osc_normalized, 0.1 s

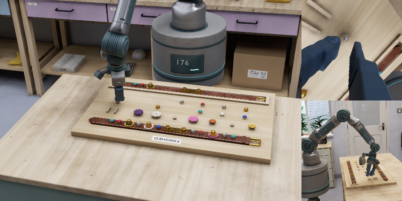R 487 -246 66, -32 -8 -95, -92 -22 33, 20. Camera 1890 63 888, -85 -11 -51, -11 99 -3

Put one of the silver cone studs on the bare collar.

[-0.007, -0.028, -0.038, 0.000, 0.000, 0.000, 0.55]
